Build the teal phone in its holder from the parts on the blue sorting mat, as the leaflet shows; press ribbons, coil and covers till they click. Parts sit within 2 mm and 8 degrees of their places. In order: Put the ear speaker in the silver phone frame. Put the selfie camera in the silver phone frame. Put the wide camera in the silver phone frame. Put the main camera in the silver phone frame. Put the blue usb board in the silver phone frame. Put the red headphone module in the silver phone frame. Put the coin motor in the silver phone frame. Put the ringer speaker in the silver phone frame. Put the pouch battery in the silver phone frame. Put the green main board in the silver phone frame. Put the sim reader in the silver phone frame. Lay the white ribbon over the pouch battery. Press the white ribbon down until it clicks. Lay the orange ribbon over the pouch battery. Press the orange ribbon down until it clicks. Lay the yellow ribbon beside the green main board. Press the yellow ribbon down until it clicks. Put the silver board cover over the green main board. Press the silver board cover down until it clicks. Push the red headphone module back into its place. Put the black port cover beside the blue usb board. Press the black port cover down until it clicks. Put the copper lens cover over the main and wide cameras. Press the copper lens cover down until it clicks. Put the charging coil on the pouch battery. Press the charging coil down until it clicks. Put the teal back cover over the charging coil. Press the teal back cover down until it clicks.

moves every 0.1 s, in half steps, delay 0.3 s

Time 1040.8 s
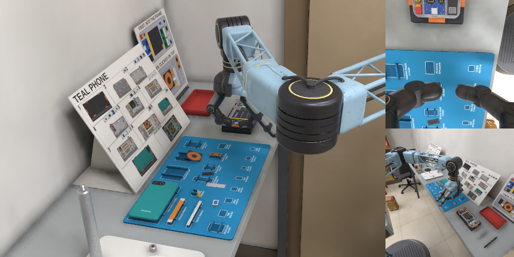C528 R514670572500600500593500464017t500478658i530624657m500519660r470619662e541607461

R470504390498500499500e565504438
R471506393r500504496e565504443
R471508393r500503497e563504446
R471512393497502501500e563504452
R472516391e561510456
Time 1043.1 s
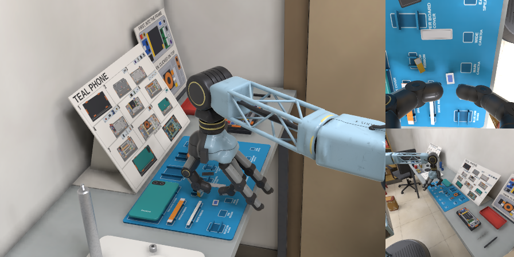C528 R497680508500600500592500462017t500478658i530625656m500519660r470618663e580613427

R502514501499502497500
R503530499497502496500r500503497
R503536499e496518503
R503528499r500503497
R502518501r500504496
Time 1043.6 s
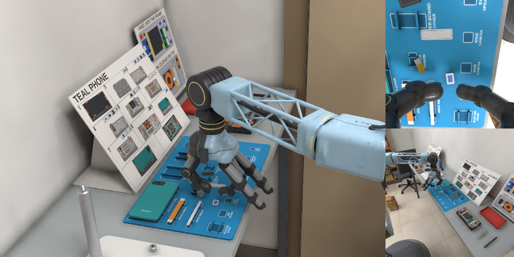C528 R497680508500600500592500462017t500478658i530625656m500519660r470622660e580613427

R500510500
hold
R500504500
Rt500501500m500499500r500503497
Rt500505500m500495500
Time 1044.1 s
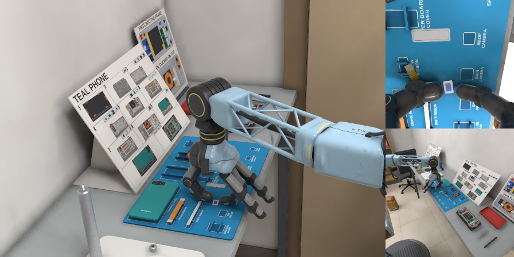C528 R497687508501600499592498461017t500478658i530625656m500519660r470621660e579616427

hold
Rt500505500m500495500r500504496
Rt500504500m500495500
Rt500504500m500495500
Rt500499499i500499501m500499499
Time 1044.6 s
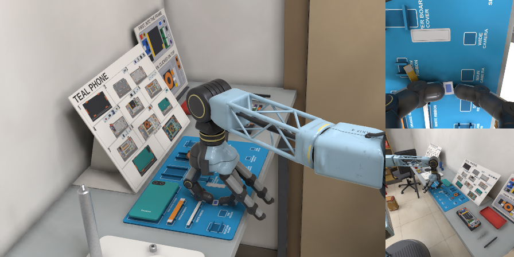C528 R497688508501600499592498461011t500482658i530625656m500516660r470620661e579616427

R500500500i500498502r500504497
Ri500497503r500503497
Rt500501499i500497503m500499499r500502498
Rt500501500i500498501
Rr500498501
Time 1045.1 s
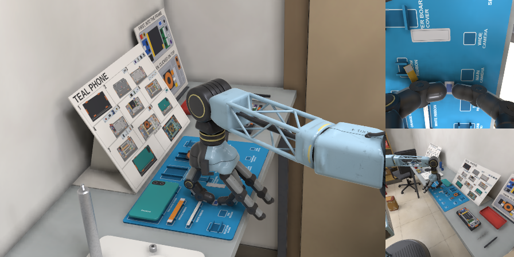C528 R497687508501600499592498461007t500483658i530624657m500513660r470620661e579616427

hold
hold
R500488500
R502474505e497490501
R504460524e486484507
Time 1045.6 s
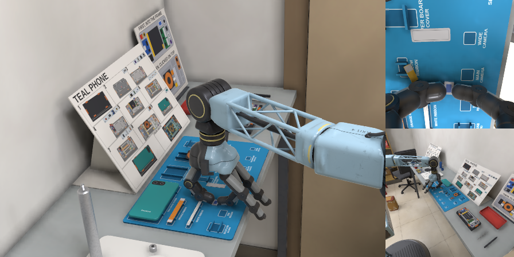C528 R497687508501600499592498461007t500483658i530617663m500513660r470620660e580616427

R508456548501500498500e473480516
R514458578500498496500e453478529
R518460597500498496500
R523476613500500496500r500500501e430488549
R521480614500500496500
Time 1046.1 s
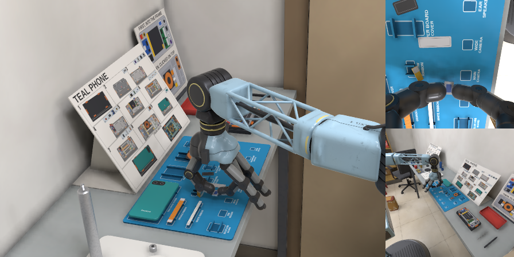C528 R498681512501600499592498461007t500483658i530616664m500513660r470620660e577614428

R522484617503500495500e428500559
R521484619m500499500r500500499
R523490619503500495500r500501499e427504569
R522492617500498496500r500501499e427502574
R522494617500498496500r500500501e429506579
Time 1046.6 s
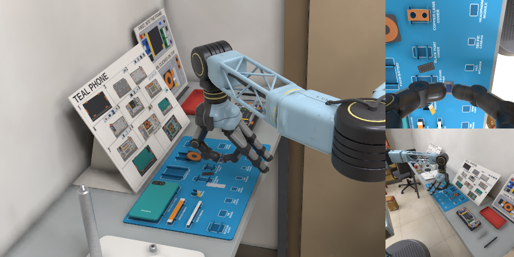C528 R503674538505600498593495462007t500483658i530616664m500513660r470621661e560609440

R522494617502500496500e433500581
R523496619503500495500r500499500e437500585
R521500619r500501499
R521502619502500496500e442504594
R522506617502500496500
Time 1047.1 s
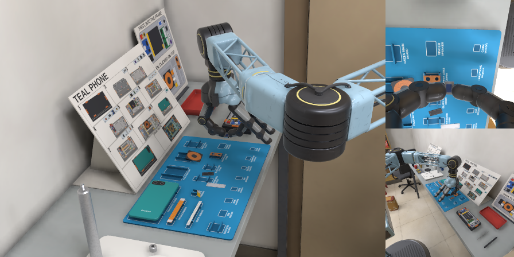C528 R509672568508600499593492463007t500483658i530616664m500513660r470621660e542608460

R522504617503498495500e451514598
R522504617502498496500e456508601
R524510618502500496500
R520512616502500496500e466508603
R522522611e471522602
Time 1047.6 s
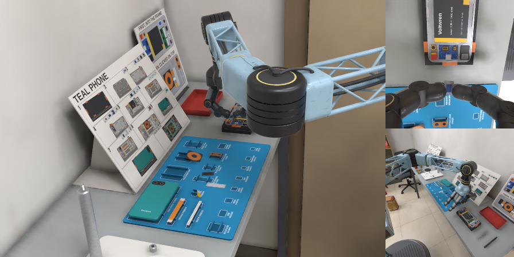C528 R514672597512599499593489464007t500483658i530616664m500513660r470620662e528608484

R518524602504498497500e478522592
R515528576e485520568
R508524548e494514541
R504518520e499514517
hold
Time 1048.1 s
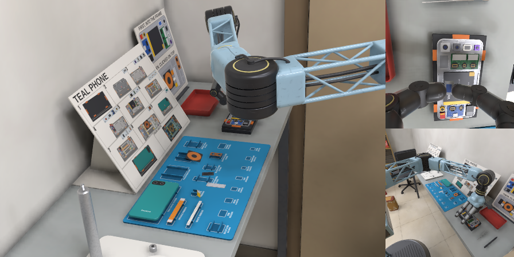C528 R520676626515599499592486465007t500483658i530616664m500513660r470620662e520612510

hold
hold
R500500500
R500504500499500502500
R501508498497500501500
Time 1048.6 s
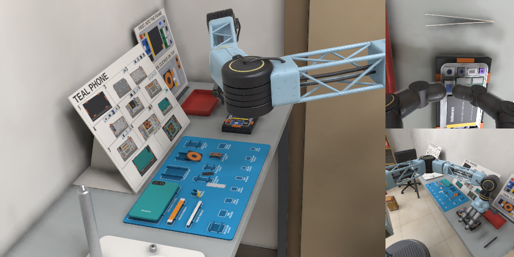C528 R521680632515599500593486465007t500483658i530616664m500513660r470620662e519614516

R501510498496502500500
R501510498
R500508500
hold
hold
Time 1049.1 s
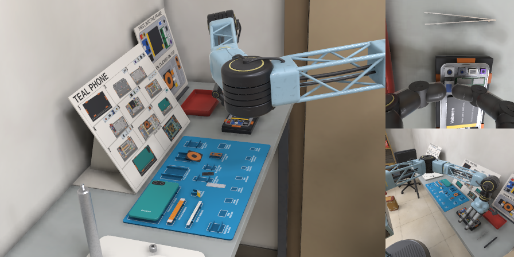C528 R521681632515599499593486465007t500483658i530616664m500513660r470620662e519614516

R498502499
R496502498
R495502496m500498499
R499502497500500509500
R503502499500500522500e500484496
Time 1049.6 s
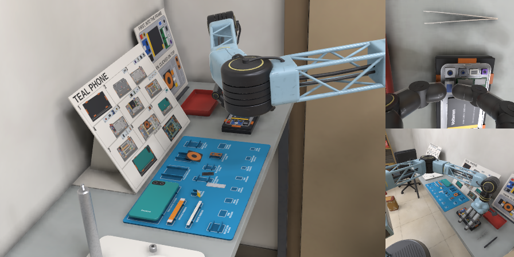C528 R521682632515599498592486464007t500483658i530616664m500513660r470620662e519614517

R506502501500500527500
R506502501500500518500
Ri500503498m500499500r500501499
R501502503499500502500i500501500m500501501r500501500
Rt500500499m500502501
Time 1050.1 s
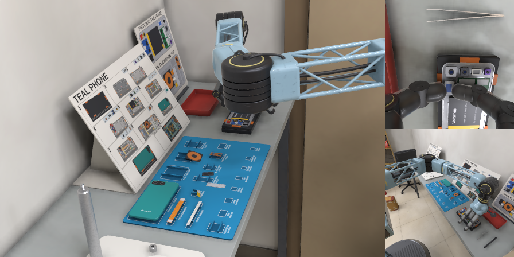C528 R520682631503600499593497464007t500483658i530616664m500513660r470620661e519611516

Rr500501499
Rt500499499m500503501
Rt500498500m500504501r500499501
Rr500499501
Rt500499500m500505502
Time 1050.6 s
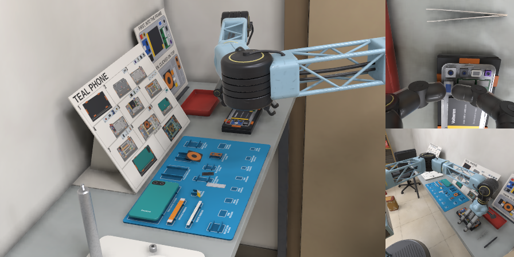C528 R520682631500600498593500464007t500482658i530616664m500513659r470620661e519610516

hold
Rm500504503
Rm500504503r500501500
Rm500504503
hold
R501500498m500504503
R500488496m500505503
R497472488m500505503e502486487
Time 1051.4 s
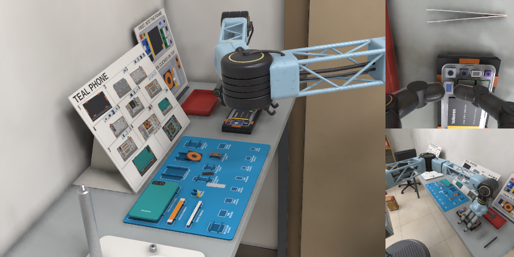C528 R520682631500600498593499464011t500481657i530616664m500515659r470619662e518610516

R489464457i500502498m500502501r500502498e507484457
R481464424i500505496m500498499r500504496
R472470400500498500500i500506495r500505495e523484400
R471478393i500508493m500498498r500505496e530492397
R470486390r500503497e535498395
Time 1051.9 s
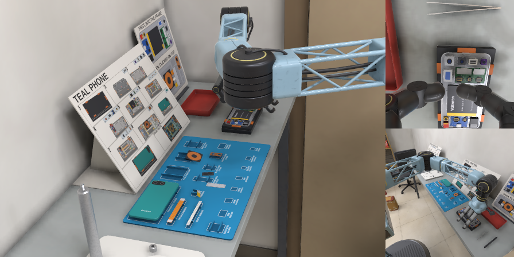C528 R519677626500600498593500464015t500481657i530615665m500520662r470618663e519608513

R469488388i500505496r500505496e538496396
R471488389500500500500r500505496e544494399
R470494390r500505496e547496403
R471498389500498500500r500504496e551500407
R469492388e554496411
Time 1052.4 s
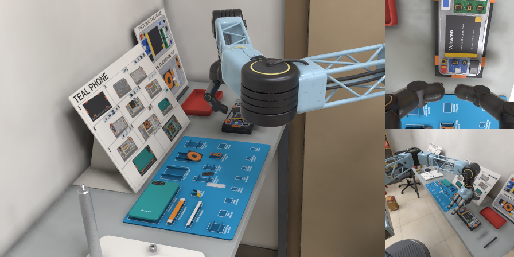C528 R512672599500600499594500465013t500481658i530622659m500517660r470619662e527605487

R472500387r500502498e557502414
R469496390r500505496e558498421
R470502390e558502426
R471500389r500502498e560500429
R469504388e561504434
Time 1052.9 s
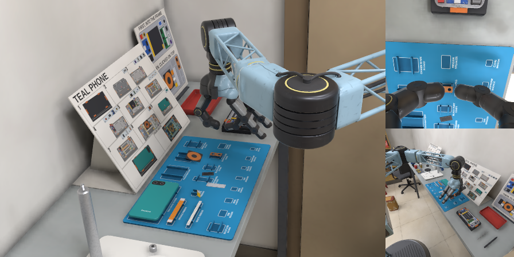C528 R504671571500600500594500465013t500481658i530625657m500517660r470621660e540605463

R469500388499498502500e561500438
R470506390e561504443
R471508389e558504448
R471510389e556504453
R470512390e554506457
